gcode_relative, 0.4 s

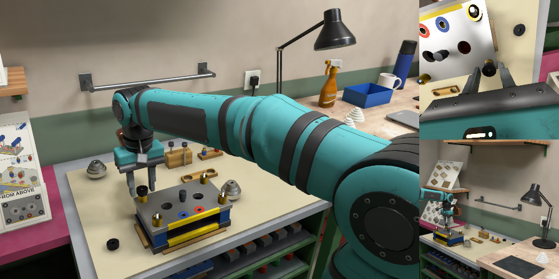R 548 -73 120, 0 0 -100, 35 94 0, 40. Camera 8 333 601, 56 -69 -45, -77 -64 4

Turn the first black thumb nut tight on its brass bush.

G91 G1 X0.4 Y0.6 Z-0.3 A0.4 B-0.3 C46.5 S39.8
